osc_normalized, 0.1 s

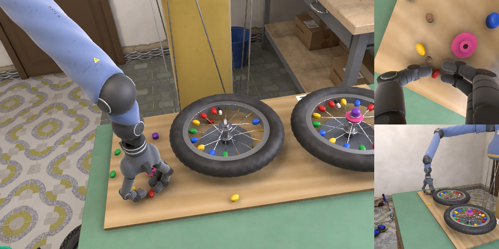R 753 -378 20, 1 0 -100, -42 91 0, 18, tips 0 -21 159, 15 19 160, -15 20 160. Camera 1359 -313 789, -74 9 -67, 22 97 -11

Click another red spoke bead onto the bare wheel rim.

[0.005, 0.003, 0.000, 0.000, 0.000, -0.042, 0.76, 0.000, 0.000, 0.000, 0.000, 0.000, 0.000, 0.000, 0.000, 0.000]
